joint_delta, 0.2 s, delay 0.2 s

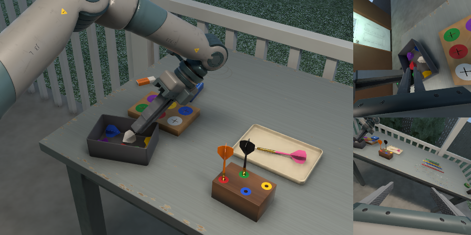R joints 57 29 -34 117 -111 80 -5, 638 -34 228, 41 70 -58, 90 -40 15, 128. L joints -49 117 4 71 -52 100 120, 334 683 78, -67 -22 -71, 43 67 -61, 10. Torso joints 619. Camera 446 -143 741, -2 79 -61, 100 2 0

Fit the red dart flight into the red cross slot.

R500500500500500500500500 L516465471563479451526500
